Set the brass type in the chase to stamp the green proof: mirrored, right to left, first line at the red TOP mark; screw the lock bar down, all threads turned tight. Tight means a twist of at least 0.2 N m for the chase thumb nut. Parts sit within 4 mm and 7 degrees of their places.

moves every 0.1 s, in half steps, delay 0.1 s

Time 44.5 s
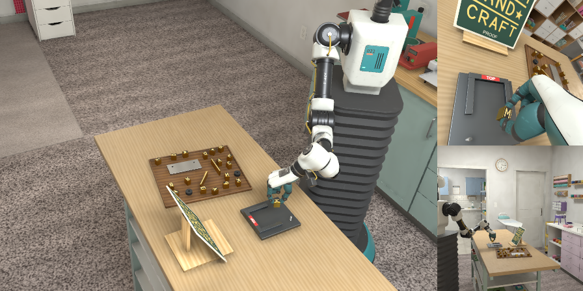C538 R560784536500600500400500500007t515530624i517560626m507544565r491541558l478541552e611751611

R438486481498436500500m500501499r499501499
R455488485498450500500
R471492492498468500500m500501499r500502499
R490494497498484502500
R498494500
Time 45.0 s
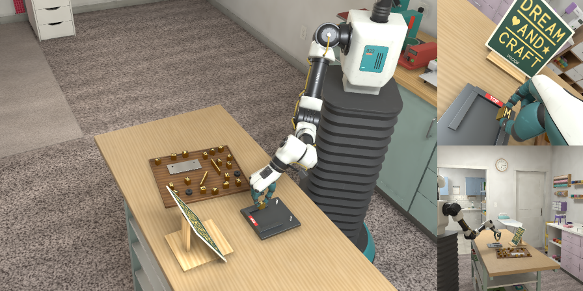C538 R548782532500600500409500457008t515530624i517560626m507545563r490543556l478542551e599753616

hold
hold
R503500490500502500500
R506504473
R509508455498502502500
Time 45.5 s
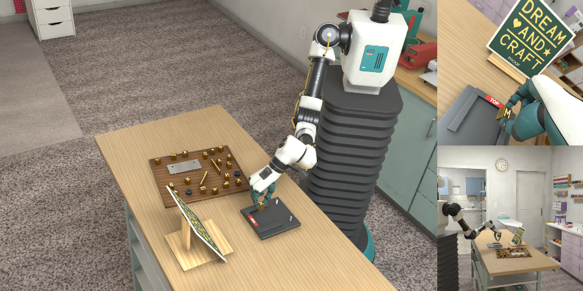C538 R548782531500600500410499457008t515530624i517560626m507545563r490543555l478542551e599752616

R510514451
R509518463498502502500
R507522481
R502528496t505529489i504473488
R500530500
